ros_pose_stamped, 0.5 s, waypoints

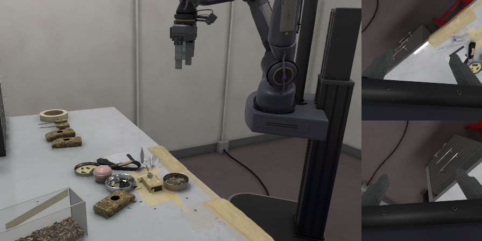R 439 78 280, 0 0 -100, 0 100 0, 110. L 361 403 289, 0 0 -100, 2 100 0, 93. Camera 72 1397 426, 27 -91 -31, -96 -29 3
right_pose: {position: {x: 0.4387, y: 0.0778, z: 0.2796}, orientation: {x: 0.000, y: -1.000, z: 0.001, w: 0.001}}
right_gripper: {position: 0.1100}
left_pose: {position: {x: 0.3613, y: 0.4027, z: 0.2894}, orientation: {x: -0.010, y: -1.000, z: 0.001, w: 0.001}}
left_gripper: {position: 0.0931}

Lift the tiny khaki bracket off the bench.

right_pose: {position: {x: 0.4388, y: 0.0772, z: 0.2790}, orientation: {x: 0.000, y: -1.000, z: 0.000, w: 0.001}}
left_pose: {position: {x: 0.2805, y: 0.5431, z: 0.1978}, orientation: {x: -0.139, y: -0.990, z: 0.000, w: 0.001}}
left_gripper: {position: 0.0159}
